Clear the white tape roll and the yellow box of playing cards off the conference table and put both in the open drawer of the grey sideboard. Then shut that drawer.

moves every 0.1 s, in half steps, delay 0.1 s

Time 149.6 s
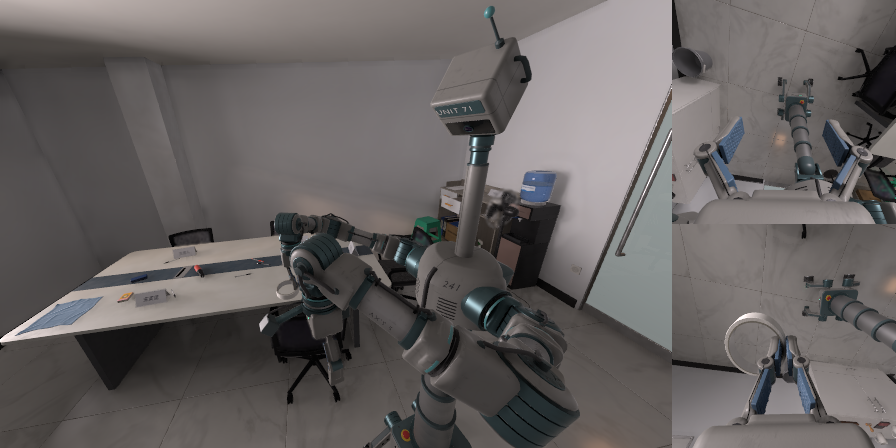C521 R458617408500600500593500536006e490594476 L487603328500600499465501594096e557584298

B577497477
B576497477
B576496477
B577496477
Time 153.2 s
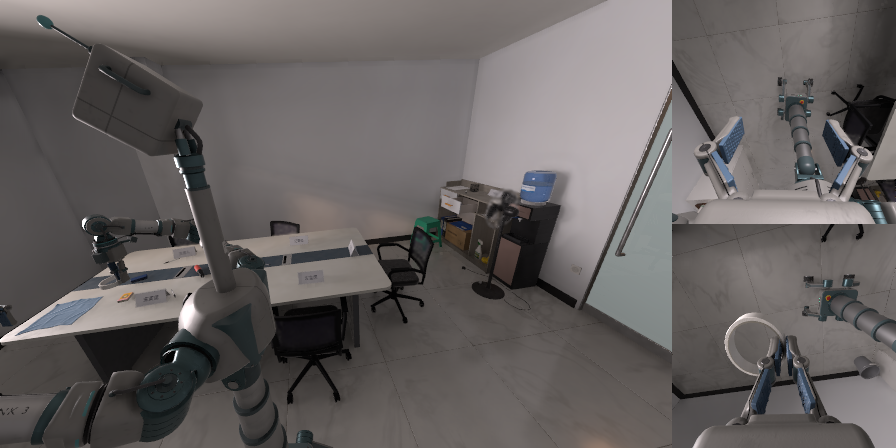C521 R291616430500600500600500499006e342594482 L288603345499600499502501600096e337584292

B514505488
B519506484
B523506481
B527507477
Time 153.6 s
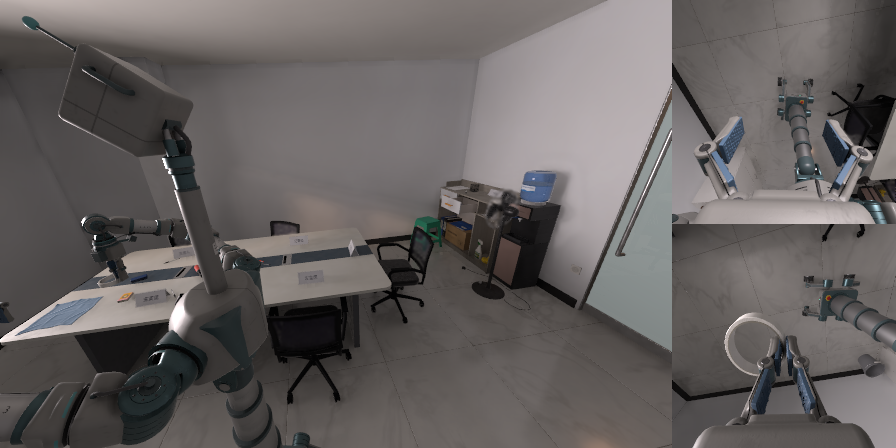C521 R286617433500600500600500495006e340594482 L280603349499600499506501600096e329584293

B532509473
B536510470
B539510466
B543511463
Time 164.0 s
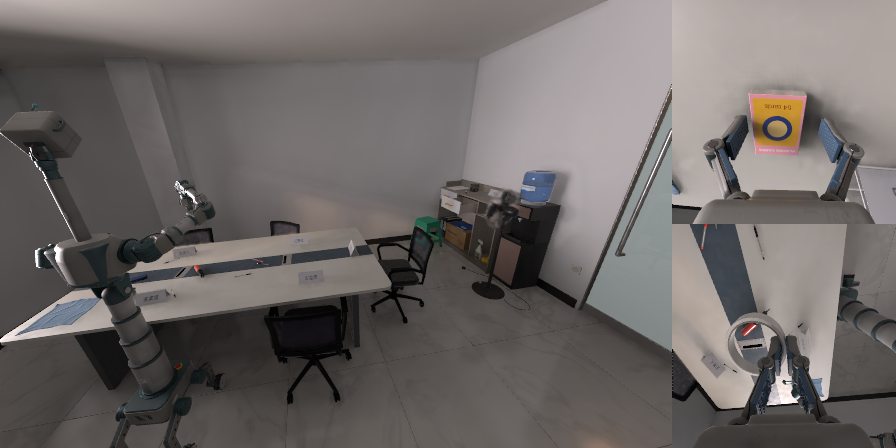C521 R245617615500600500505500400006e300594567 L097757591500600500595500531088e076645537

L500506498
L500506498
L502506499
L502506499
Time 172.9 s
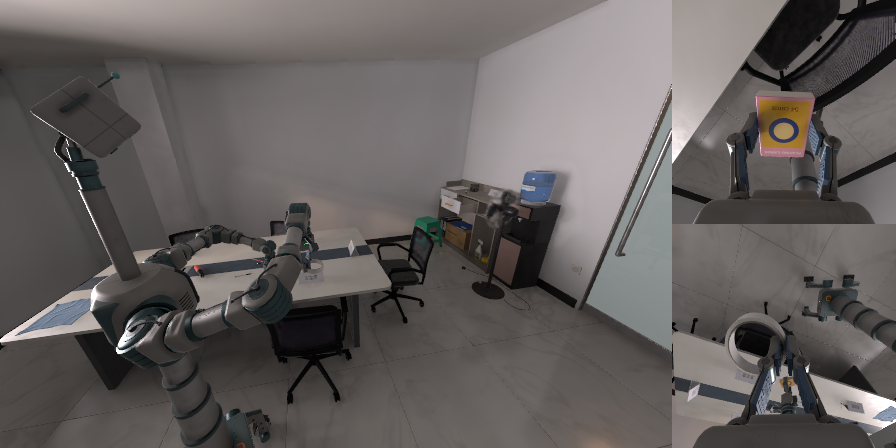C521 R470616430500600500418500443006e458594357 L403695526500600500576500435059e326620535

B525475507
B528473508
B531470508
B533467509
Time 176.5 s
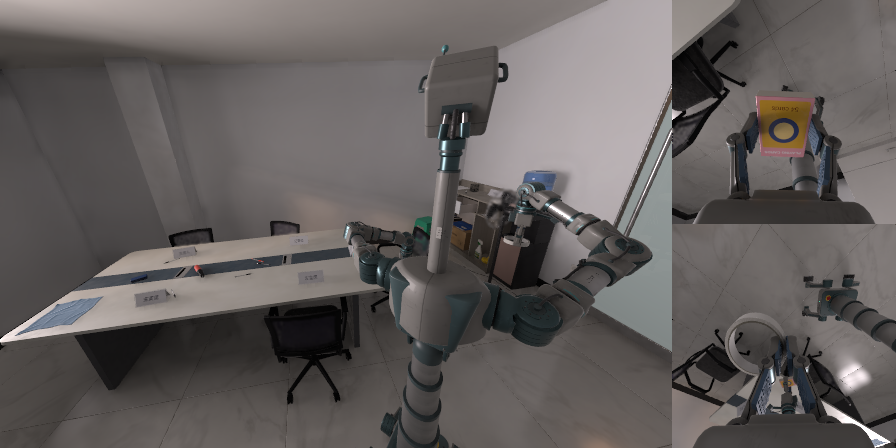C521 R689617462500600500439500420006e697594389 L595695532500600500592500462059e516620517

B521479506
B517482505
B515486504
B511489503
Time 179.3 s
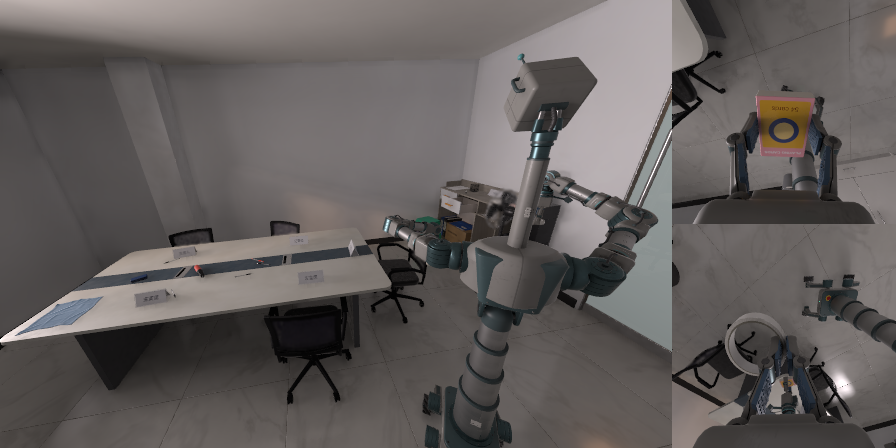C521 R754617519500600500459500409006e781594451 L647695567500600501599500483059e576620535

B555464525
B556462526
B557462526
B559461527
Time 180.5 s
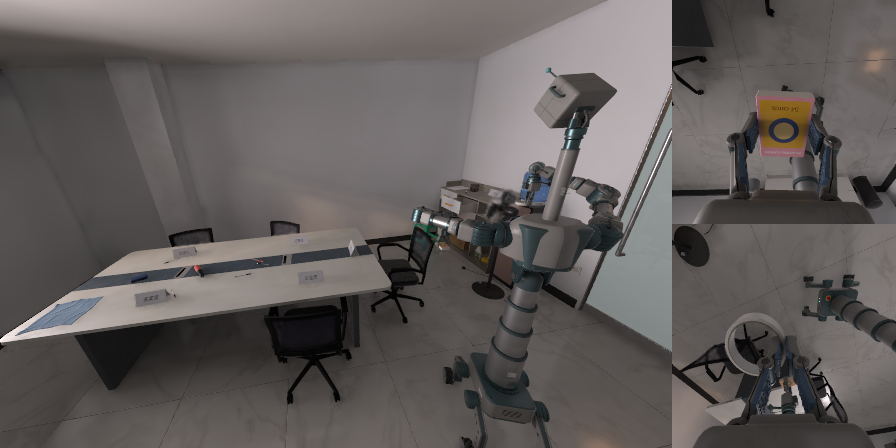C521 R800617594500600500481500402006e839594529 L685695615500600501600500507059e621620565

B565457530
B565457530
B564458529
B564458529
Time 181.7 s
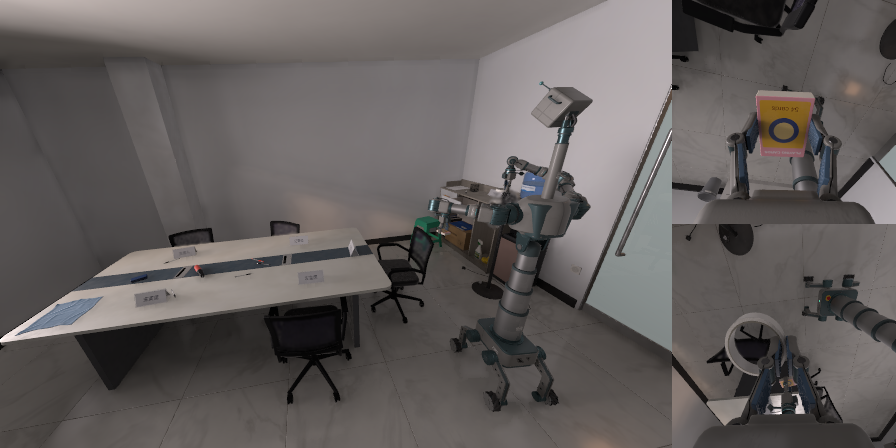C521 R829617685500600500507500400006e883594633 L712695676500600500595500532059e663620611

B555463525
B554464525
B552465524
B550467523
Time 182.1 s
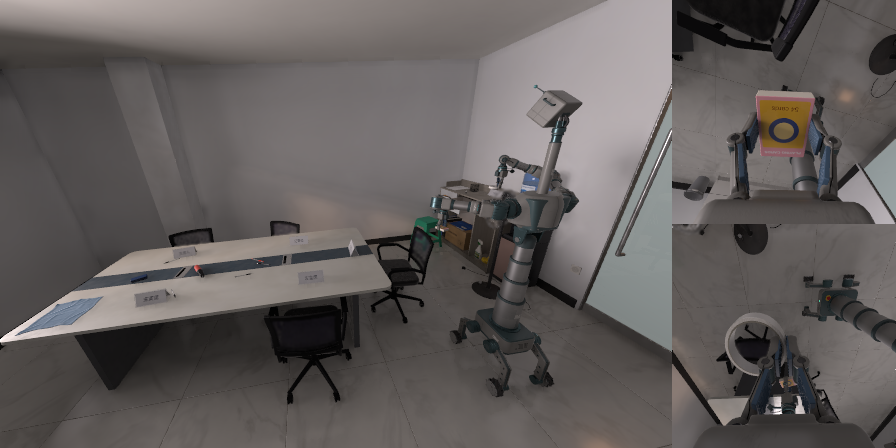C521 R833617712500600500515500401006e891594665 L717695694500600500592500539059e673620626

B548468522
B547469521
B544470520
B542472520
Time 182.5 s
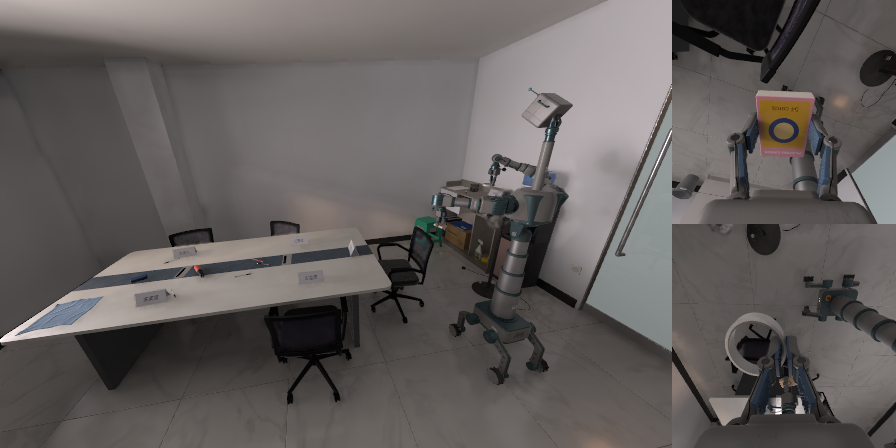C521 R834617739500600500522500402006e896594700 L720695713500600500589500546059e682620644

B539474518
B538475517
B535477516
B532479515
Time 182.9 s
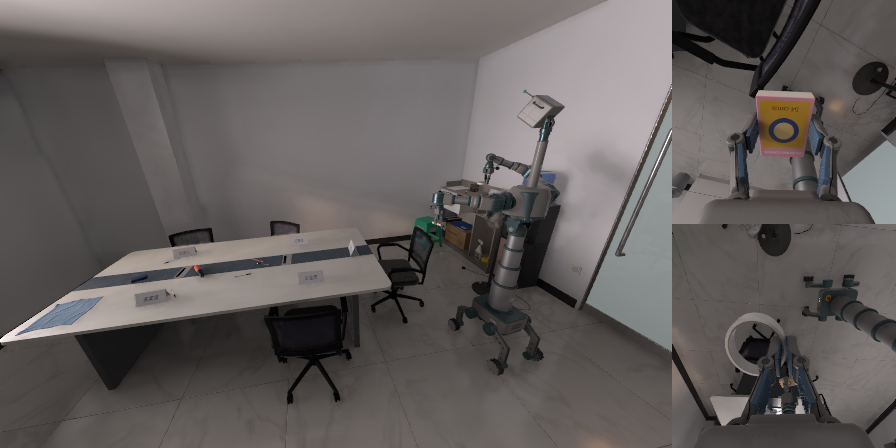C521 R834617756500600500526500404006e898594718 L721695725500600500587500550059e686620652

B529480513
B526482512
B523484511
B521486510
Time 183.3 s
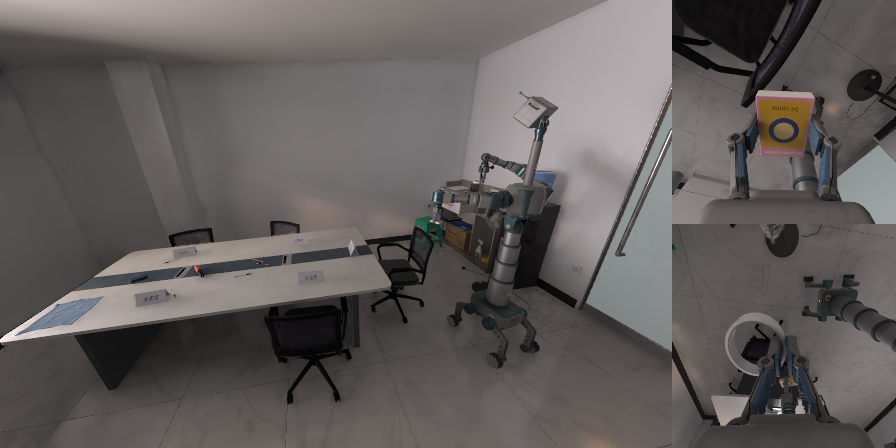C521 R834617771500600500530500405006e899594736 L722695735500600500585500553059e690620662

B518487509
B515489507
B512491506
B510494504
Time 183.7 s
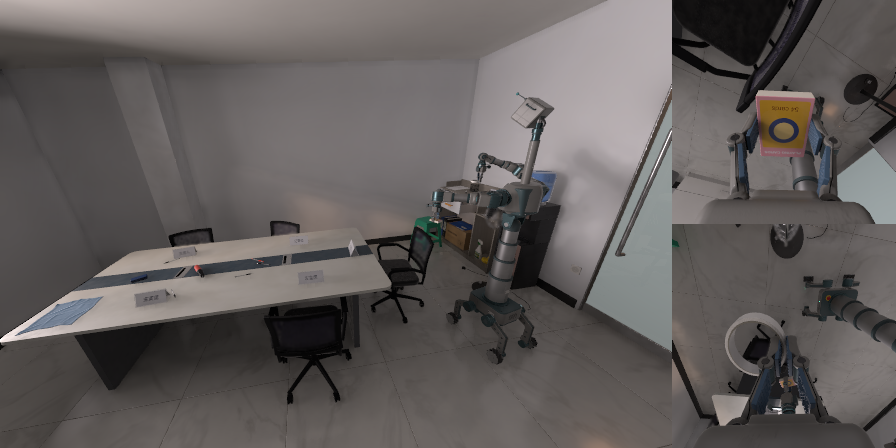C521 R833617780500600500533500405006e899594749 L722695741500600500583500555059e692620668

B507496503
B504498502
hold
hold
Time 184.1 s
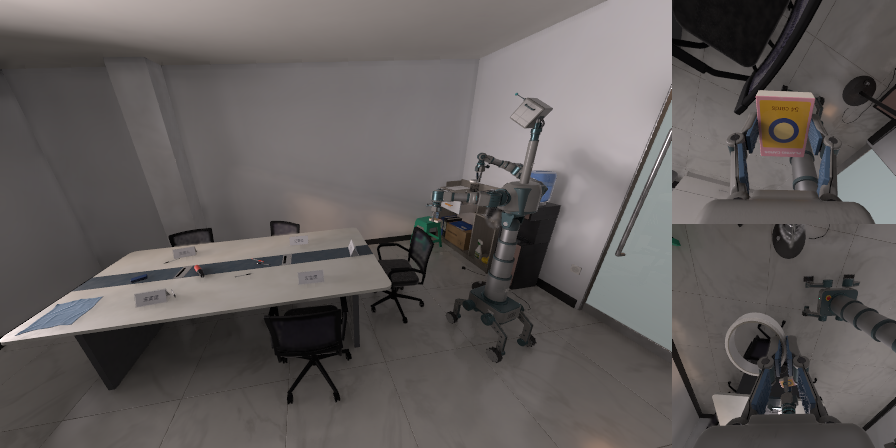C521 R833617783500600500533500406006e899594751 L722695743500600500583500556059e693620670

hold
hold
hold
hold
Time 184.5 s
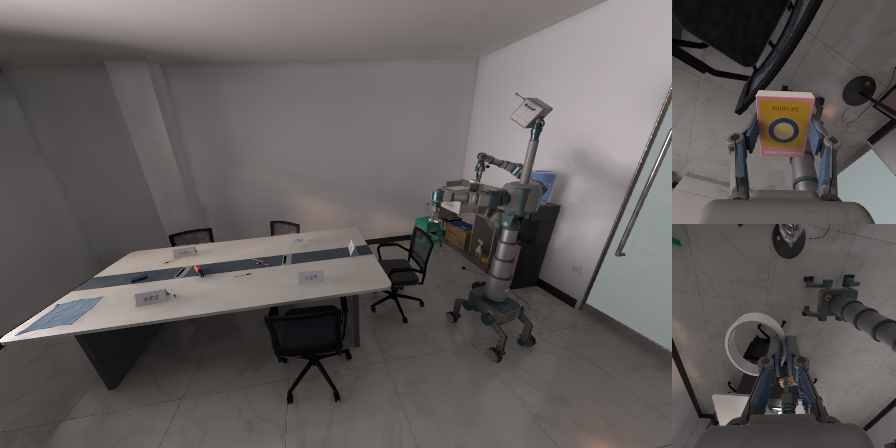C521 R832617782500600500533500406006e899594751 L722695743500600500583500556059e693620670

hold
hold
B501500500
B504500499
B509500497
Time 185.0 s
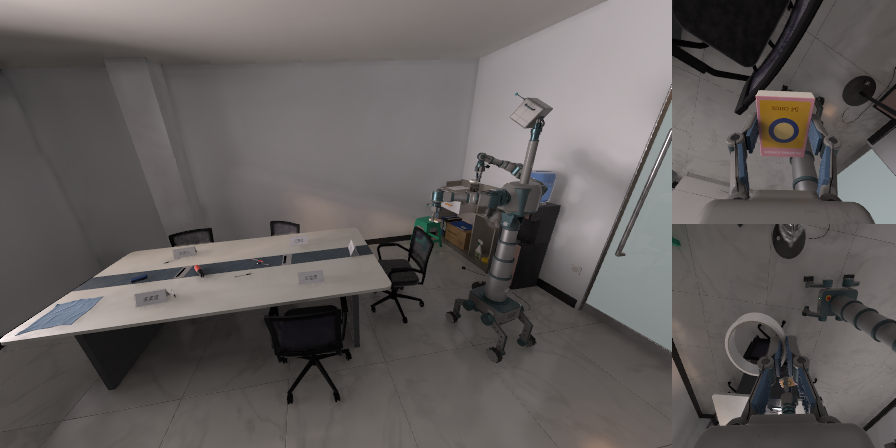C521 R832617782500600500533500406006e899594751 L722695743500600500583500556059e693620670

B514499496
B519498495
B524498493
B529498491
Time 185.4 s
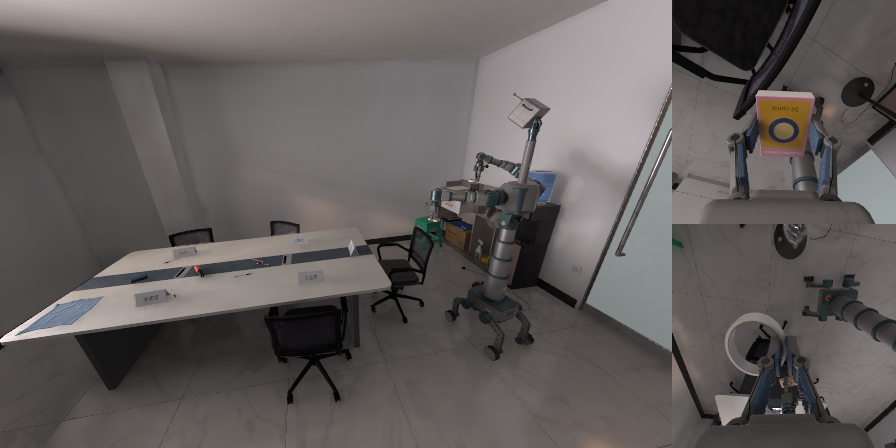C521 R832616787500600500532500405006e898594756 L721695749500600501583500555059e692620677

B533498490
B538498489
B542497488
B546496487
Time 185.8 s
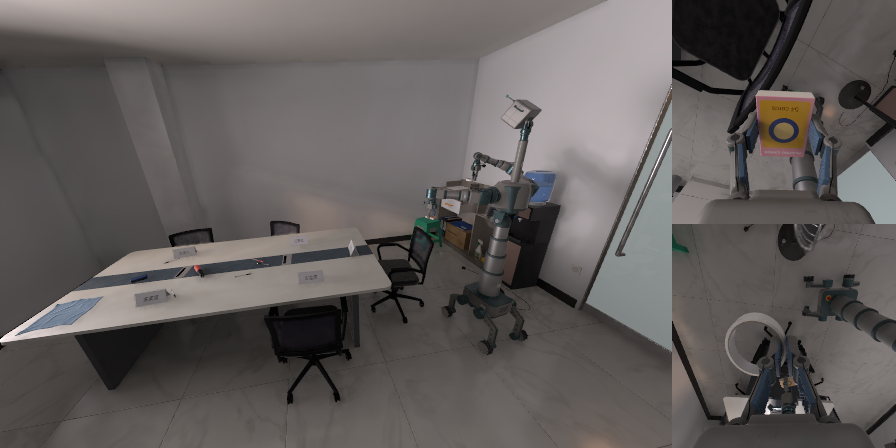C521 R833616803500600500529500404006e898594771 L721695768500600501585500552059e688620700

B550496485
B555496484
B558496483
B561495482
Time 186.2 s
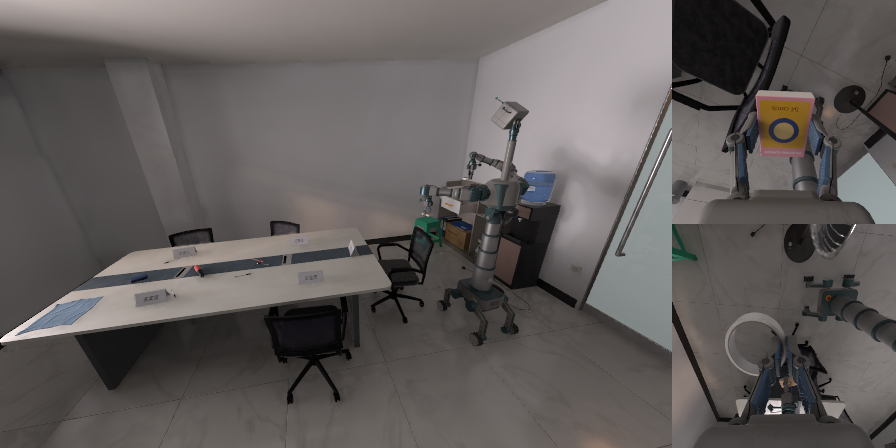C521 R834616821500600500525500403006e898594785 L721695791500600500587500549059e686620721

B563495481
B566495481
B569495480
B570494480
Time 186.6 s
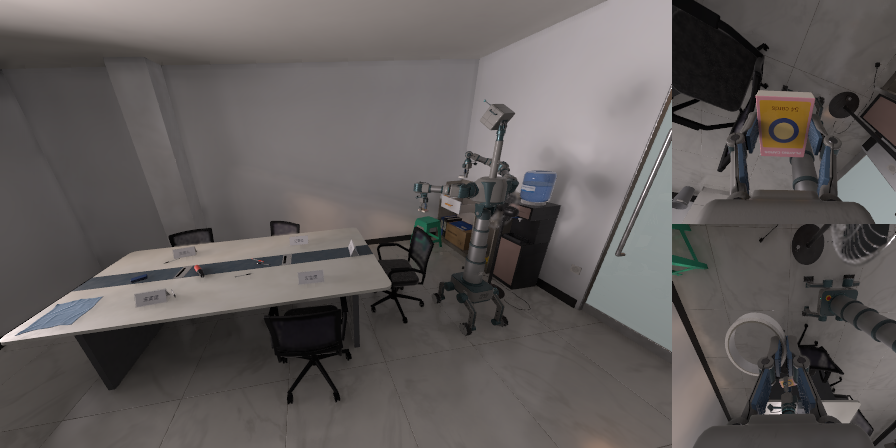C521 R837616847500600500520500402006e899594807 L722695823500600500590500544059e683620755

B572494479
B574494478
B574494478
B575494478
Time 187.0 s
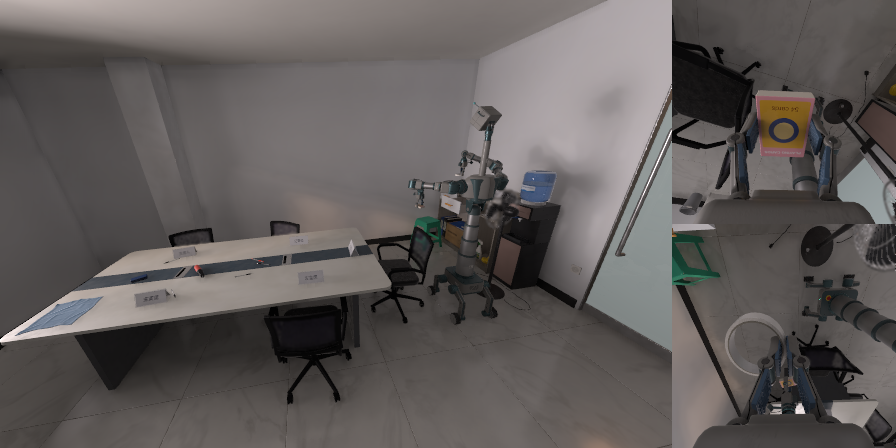C521 R842617876500600500513500401006e901594832 L726695859500600500592500538059e683620794

B576494478
B576494478
B575494478
B575494478
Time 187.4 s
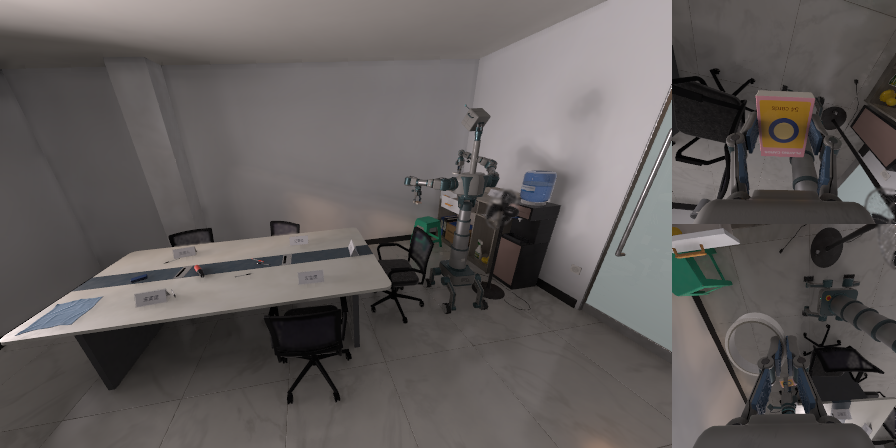C521 R850617910500600500506500400006e907594865 L733695902500600500595500531059e686620845

B574494478
B572494479
B571494479
B568494480
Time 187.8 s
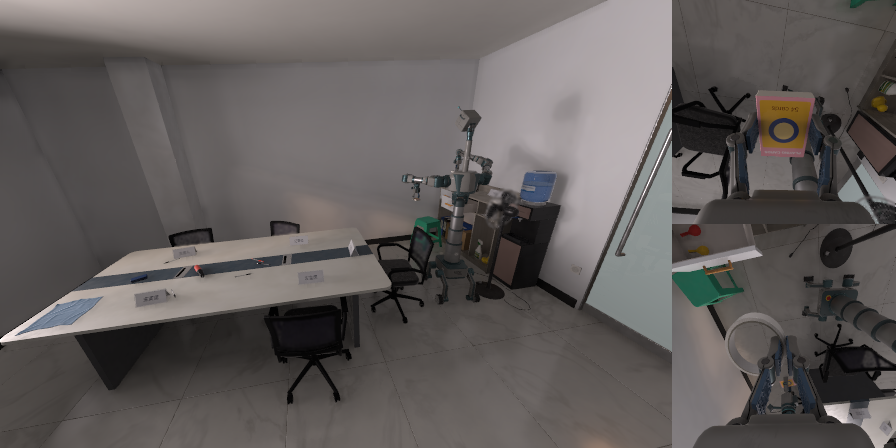C521 R858617935500600500500500400006e911594884 L741695934500600500597500526059e690620875

B567495481
B564495481
B561495482
B558496483
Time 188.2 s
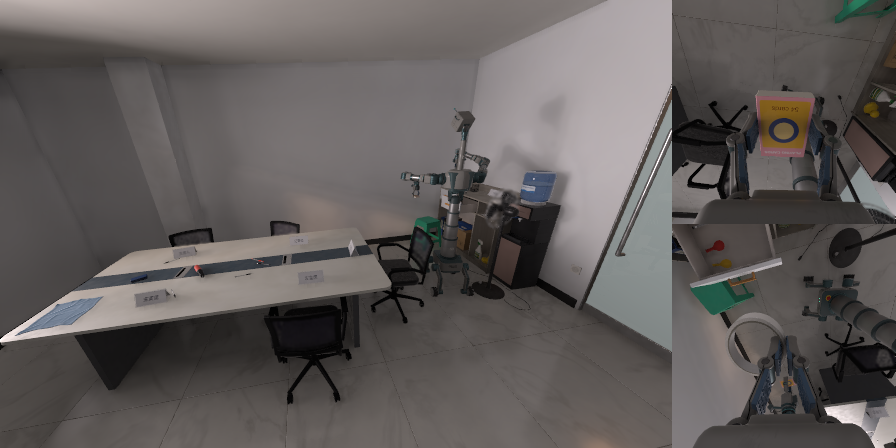C521 R869617964500600500494500400006e920594912 L752695970500600500598500519059e698620918

B555496484
B551496485
B546496487
B542497488
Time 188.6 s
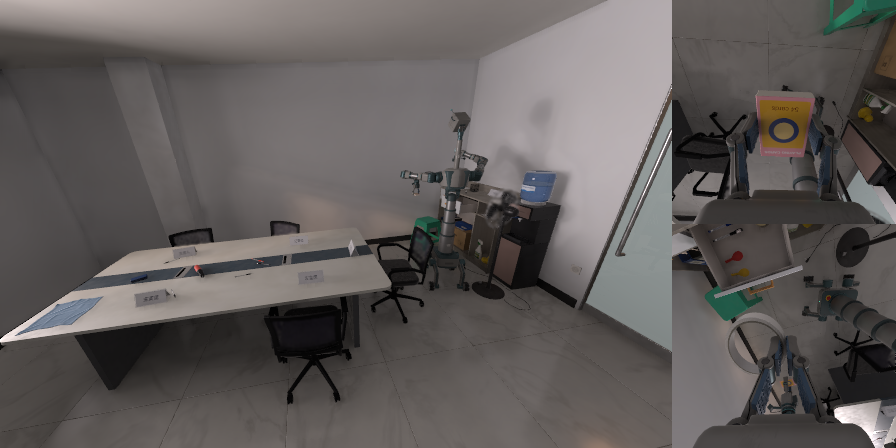C521 R878617984500600500489500401006e926594929 L762695996500600500599500515059e705620945

B539497489
B534498490
B529498491
B524498493
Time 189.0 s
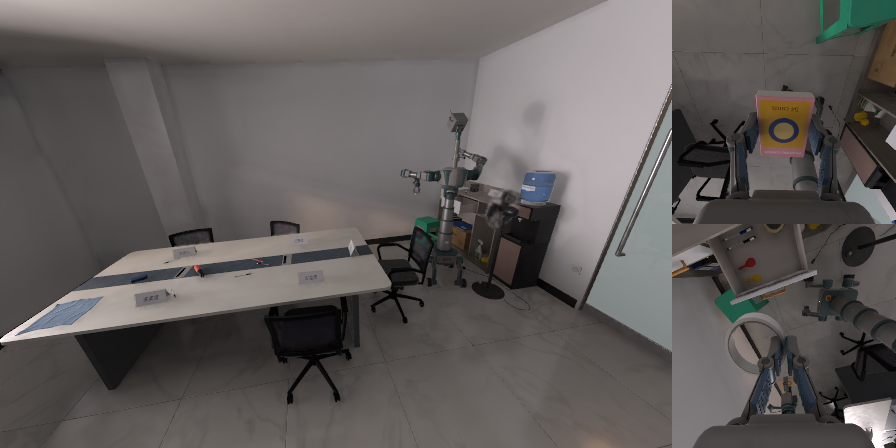C521 R885617996500600500486500401006e930594938 L768695999500600500599500512059e709620960

B520499494
B515499495
B510499497
hold
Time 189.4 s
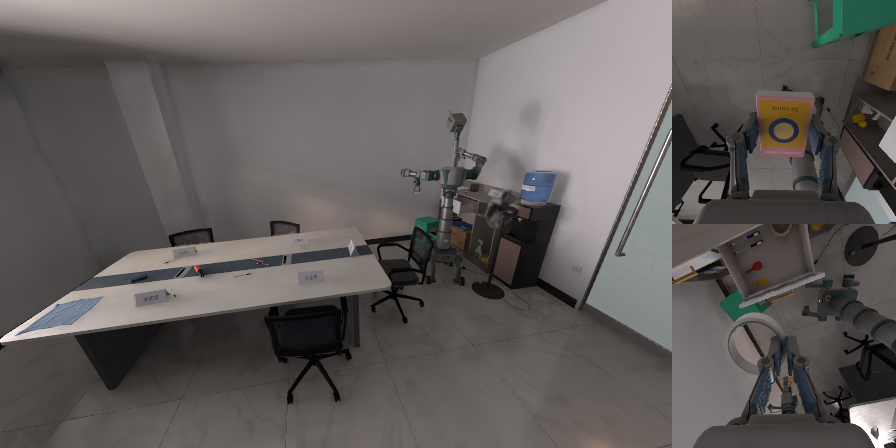C521 R889617999500600500484500401006e933594945 L773695999500600500600500510059e713620972

B502501497
B503504491
B506506482
B509509473
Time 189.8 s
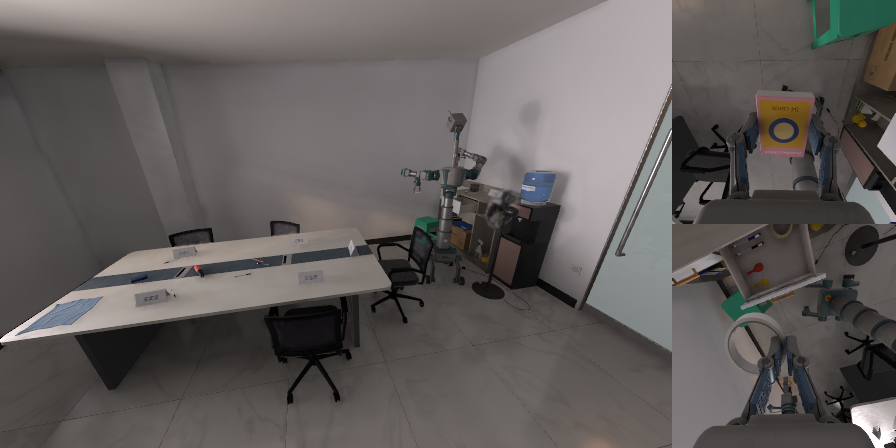C521 R891616999500600500482500402006e933594944 L775694999500600501600500508059e714620976

B512512465
B516514457
B519516450
B521519443
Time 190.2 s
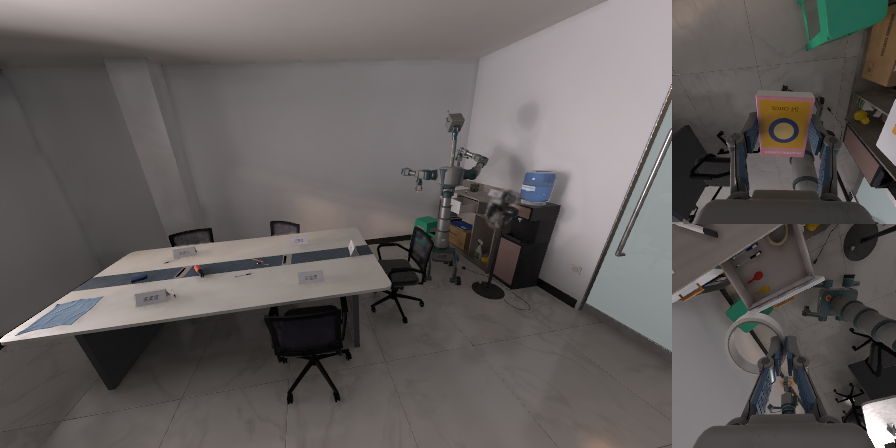C521 R898617999500600500473500404006e934594939 L785695999500600500600500499059e719620990

B523520437
B525522431
B527523426
B529524422
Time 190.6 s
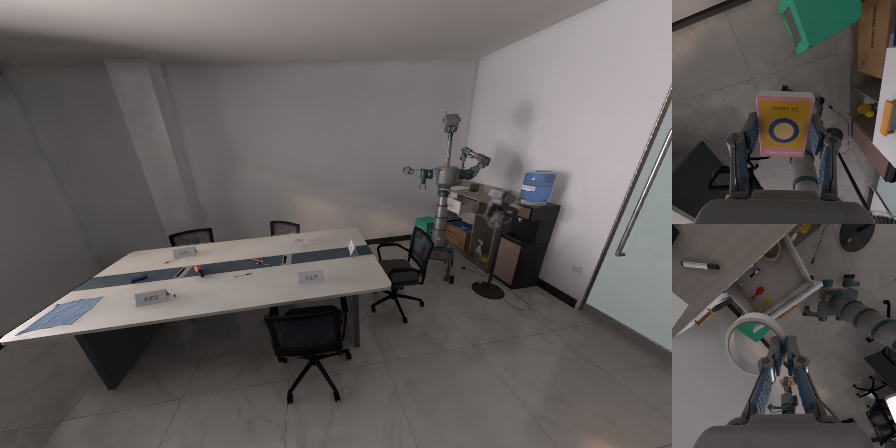C521 R911617998500600500456500410006e935594929 L805695999500600500598500480059e733620999

B530525420
B531526418
B532526416
B531526417
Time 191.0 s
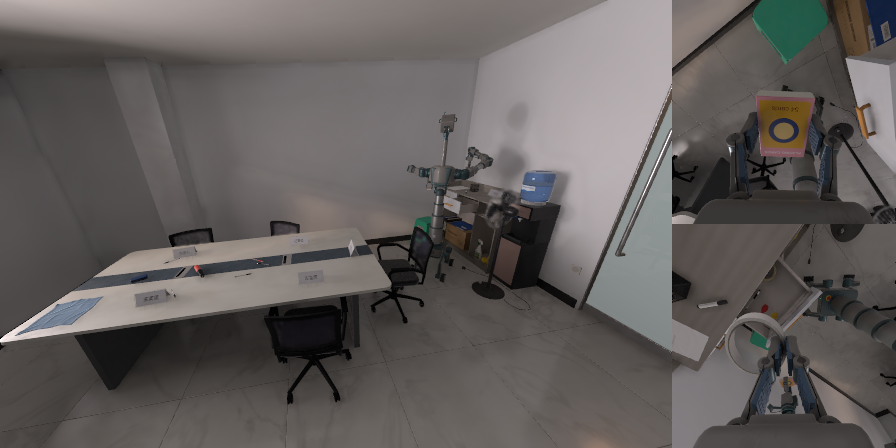C521 R926617988500600500436500423006e934594915 L836695999500600500591500457059e758620999

B530526417
B530526418
B530525421
B528523426
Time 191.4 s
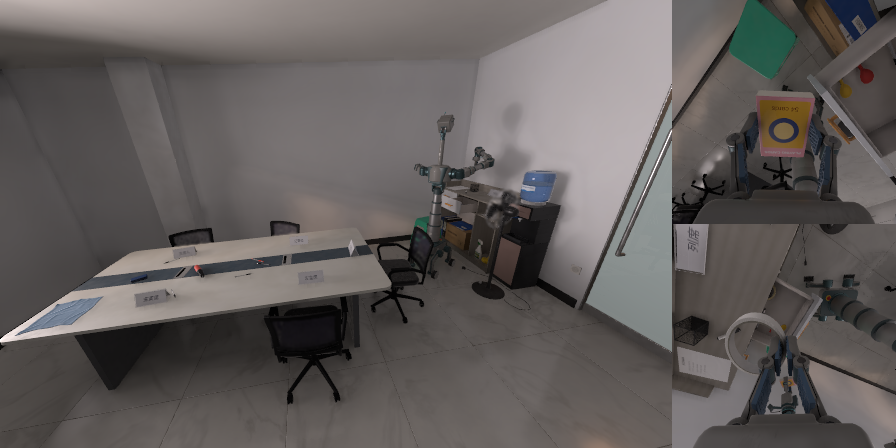C521 R939617974500600500419500441006e929594901 L870695999500600500577500436059e792620999

B526522430
B524521435
B522519440
B519517447
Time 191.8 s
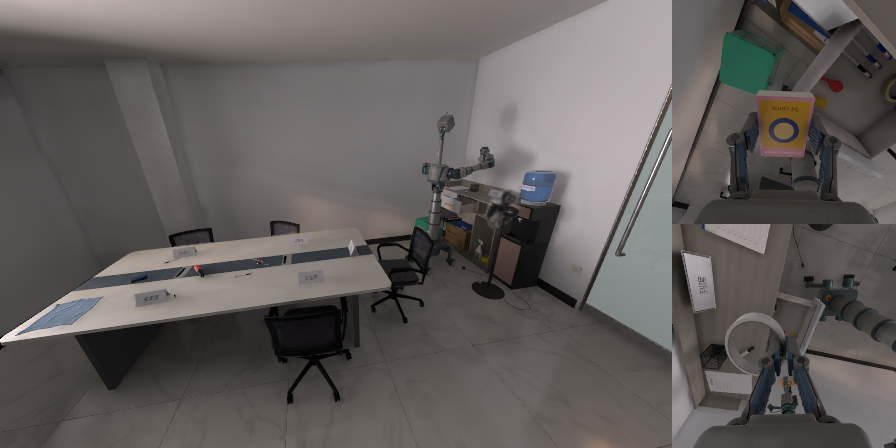C521 R948617959500600500408500462006e920594889 L903695999500600500560500420059e832620999

B517515454
B514512462
B511509470
B507507479
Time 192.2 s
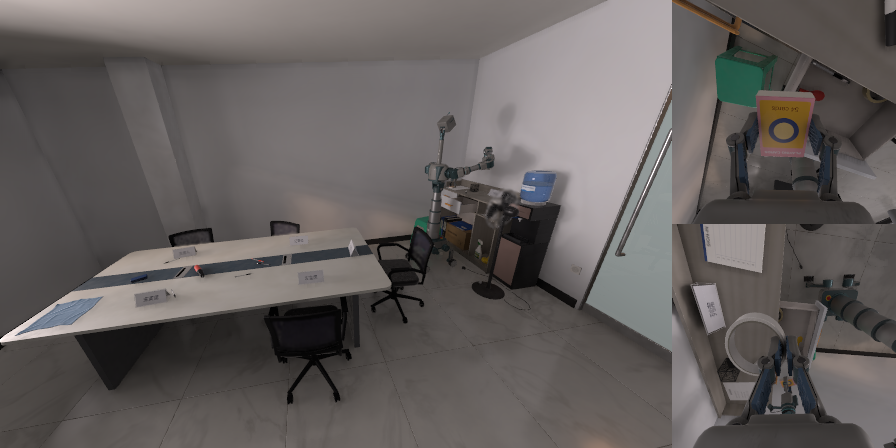C521 R952617950500600500403500474006e915594884 L921695999500600500549500413059e852620999

B504505488
hold
hold
hold
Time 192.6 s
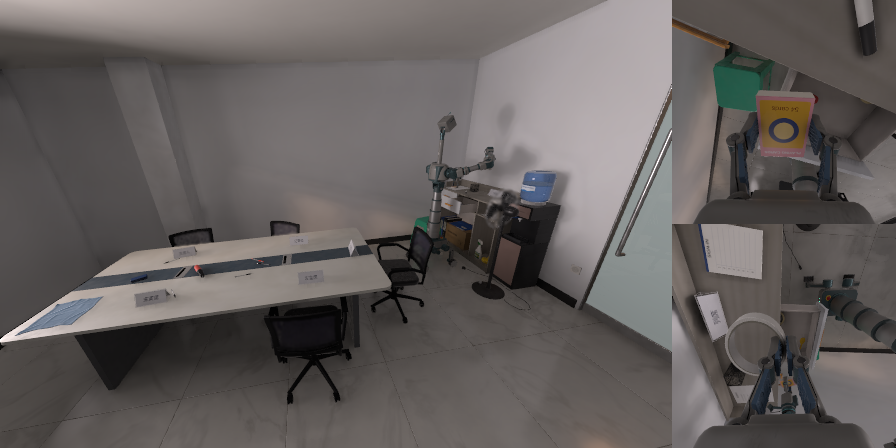C521 R952617947500600500403500477006e914594884 L925695999500600500547500412059e856620999

hold
hold
hold
hold
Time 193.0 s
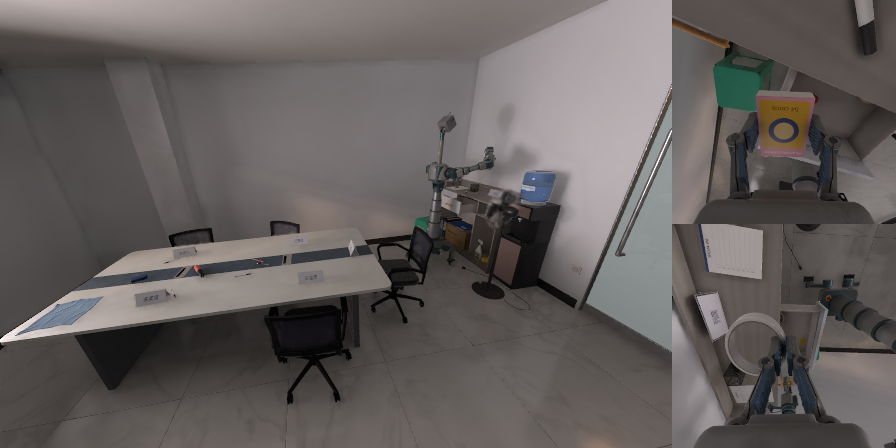C521 R952617947500600500403500477006e914594884 L925695999500600500547500412059e856620999

hold
L499498479500504500500
L500502457500510500500
L502504433500516500500
L503506414500518500500
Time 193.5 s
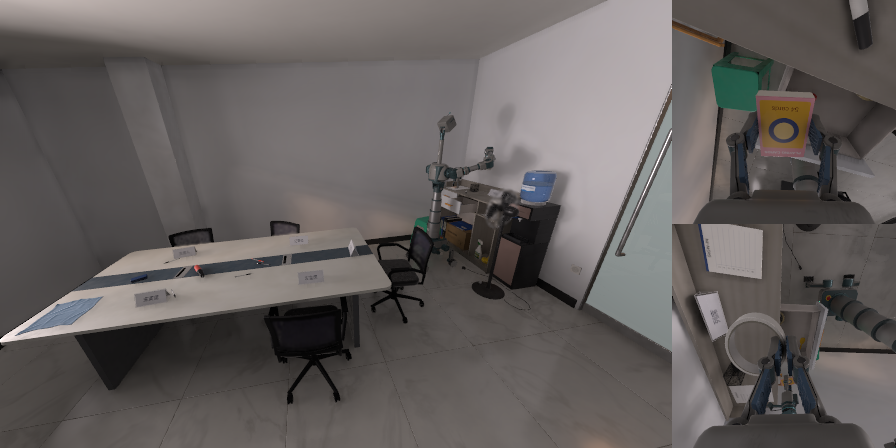C521 R952617947500600500403500477006e914594884 L925696999500600500542500409059e859621999

L502508400500522500500e553504460
L503510394500524500500e557504452
L503510394500524500500e558508446
L503510394500524500500e557510442
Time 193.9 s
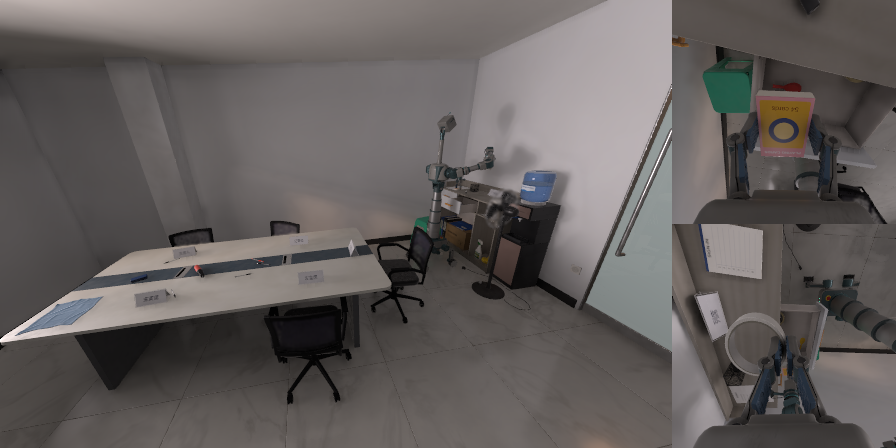C521 R952616947500600500403500477006e914594884 L926698999500600500527500404059e871622999

L503514394498524500500
L504520398498524500500
L502546416500520500500
L498572440500514498500
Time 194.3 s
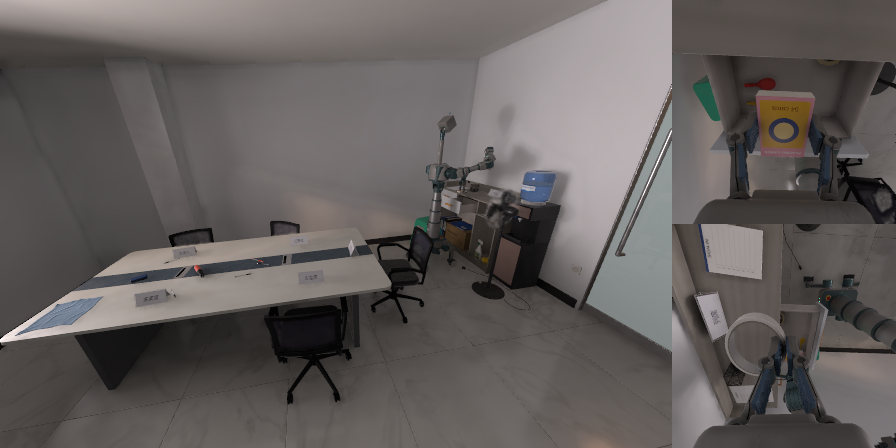C521 R952617947500600500403500477006e914594884 L927702999500600500512500401059e880624999

L497592468e518552461
L498600491499502498500e507556473
L497604503e502560476
L494602507
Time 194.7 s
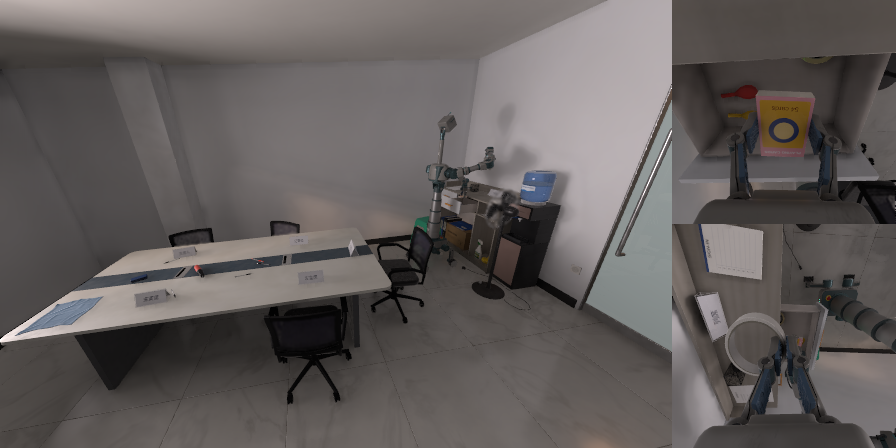C521 R952617946500600500403500477006e914594884 L928721999500600501505501400059e885635999

L497600505
L497596505
L497582505
L497568505e496540474
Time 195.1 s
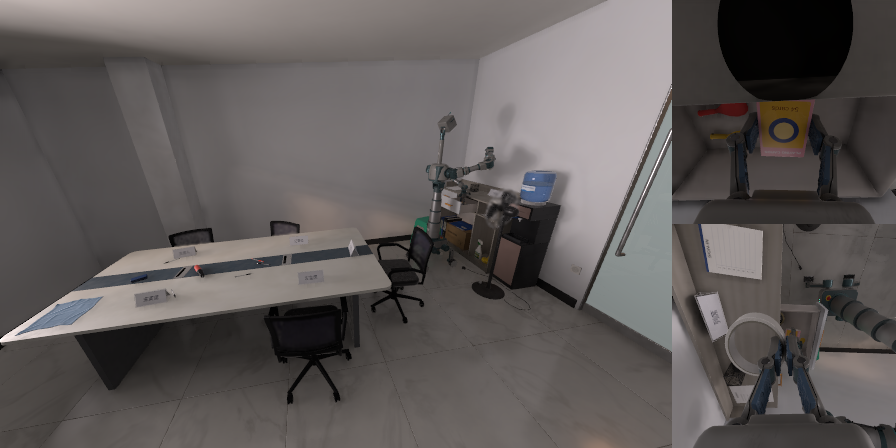C521 R952617947500600500403500477006e914594884 L928743999500600500505500400059e884648999

L497550505
L497532505
L497514503
hold
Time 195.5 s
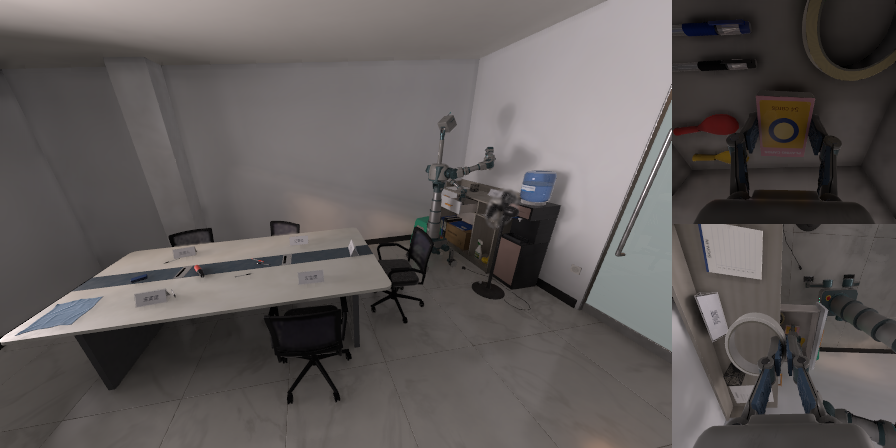C521 R952617947500600500403500477006e914594884 L928755999500600500505500400059e883655999

hold
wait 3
L497496503
hold
hold
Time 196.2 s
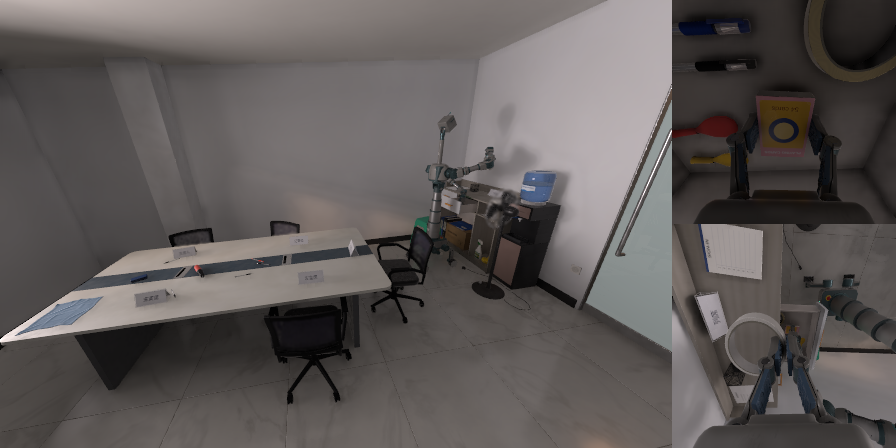C521 R952617947500600500403500477006e914594884 L928755999500600500505500400059e883656999

L498498501
hold
hold
L498498501
L498502501
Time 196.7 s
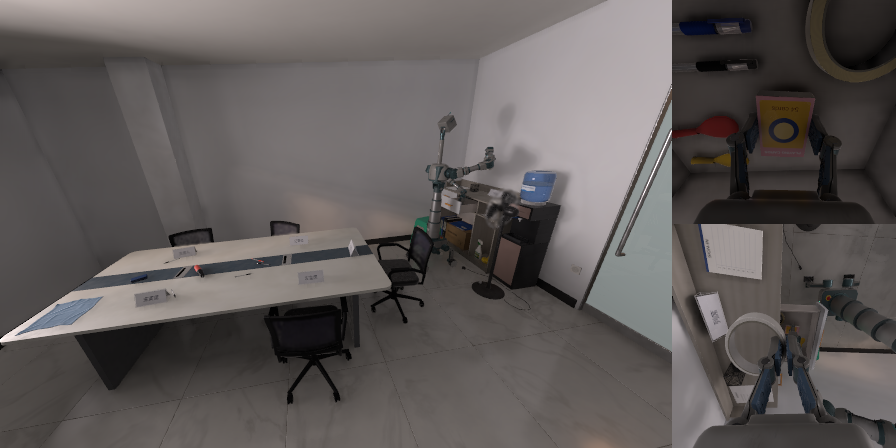C521 R952617947500600500403500477006e914594884 L928756999500600500505500400059e883656999

L498506501
L498506500
L498504500
L498504501
